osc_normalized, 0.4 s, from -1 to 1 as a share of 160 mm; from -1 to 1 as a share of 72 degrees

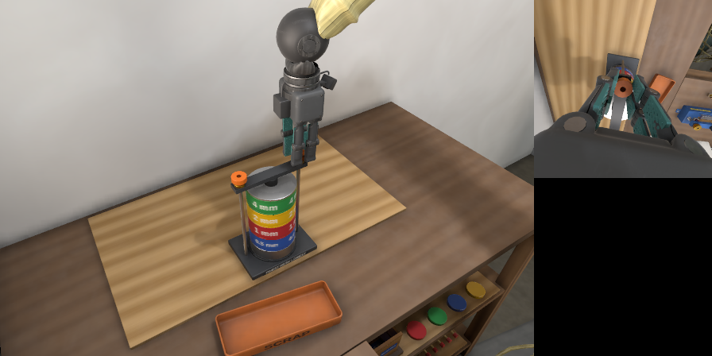R 619 -292 266, 0 0 -100, -55 83 0, 25. Base. Camera 552 348 748, 16 -74 -65, -98 -18 -3

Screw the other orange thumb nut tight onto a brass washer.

[0.000, 0.000, 0.000, 0.003, -0.004, -0.001, 0.33, 0.000, 0.000, 0.000]
